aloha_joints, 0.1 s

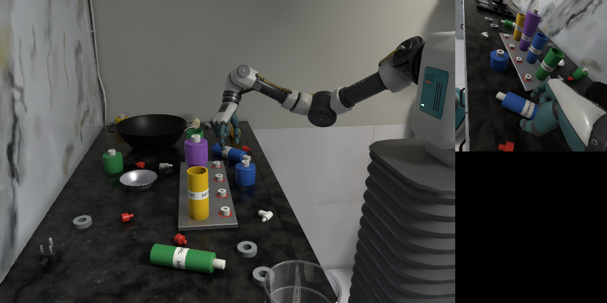R joints 37 40 80 73 -98 -35, 512 -387 51, -17 17 -97, 72 69 0, 35, tips 15 15 125, 15 86 126, 6 44 67, -10 41 59, -22 41 53. Torso joints 323. Base. Camera 653 802 503, -10 -92 -37, -99 11 0
[0.650, 0.704, 1.394, 1.274, -1.712, -0.615, 0.36, 0.015, 0.015, 0.125, 0.015, 0.086, 0.126, 0.006, 0.044, 0.067, -0.010, 0.041, 0.059, -0.022, 0.041, 0.053, 0.323, 0.000, 0.000, 0.000]

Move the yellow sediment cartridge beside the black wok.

[0.698, 0.774, 1.449, 1.313, -1.751, -0.501, 0.37, 0.015, 0.012, 0.125, 0.015, 0.081, 0.126, 0.006, 0.044, 0.073, -0.010, 0.041, 0.062, -0.022, 0.041, 0.056, 0.323, 0.000, 0.000, 0.000]
